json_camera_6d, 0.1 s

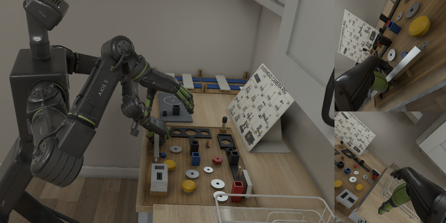R 1 -3 909, 12 87 48, 98 -18 10, 96, tips 15 -12 123, 21 106 124, 4 106 125, -13 107 122, -28 104 102. L -43 131 1389, -5 67 74, -100 -4 -4, 14, tips 15 -30 124, 24 -59 125, 6 -60 125, -10 -40 63, -21 -40 56. Base. Camera 1667, 5 -89 -46
{"right": {"position": [0.001, -0.003, 0.909], "rotation": [-0.175, -0.463, 0.869, 0.978, -0.185, 0.098], "gripper": 0.096, "thumb": [0.015, -0.012, 0.123], "index": [0.021, 0.106, 0.124], "middle": [0.004, 0.106, 0.125], "ring": [-0.013, 0.107, 0.122], "little": [-0.028, 0.104, 0.102]}, "left": {"position": [-0.043, 0.131, 1.389], "rotation": [-0.004, 0.740, -0.672, -0.999, -0.039, -0.037], "gripper": 0.014, "thumb": [0.015, -0.030, 0.124], "index": [0.024, -0.059, 0.125], "middle": [0.006, -0.060, 0.125], "ring": [-0.010, -0.040, 0.063], "little": [-0.021, -0.040, 0.056]}, "base": [0.000, 0.000, 0.000]}

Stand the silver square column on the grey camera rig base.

{"right": {"position": [0.002, -0.003, 0.908], "rotation": [-0.175, -0.463, 0.869, 0.978, -0.185, 0.098], "gripper": 0.096, "thumb": [0.015, -0.012, 0.123], "index": [0.021, 0.106, 0.124], "middle": [0.004, 0.106, 0.125], "ring": [-0.013, 0.107, 0.122], "little": [-0.028, 0.104, 0.102]}, "left": {"position": [-0.043, 0.121, 1.384], "rotation": [-0.004, 0.740, -0.672, -0.999, -0.039, -0.037], "gripper": 0.000, "thumb": [0.018, -0.055, 0.114], "index": [0.021, -0.046, 0.120], "middle": [0.005, -0.047, 0.119], "ring": [-0.010, -0.040, 0.061], "little": [-0.021, -0.040, 0.054]}, "base": [0.000, 0.000, 0.000]}
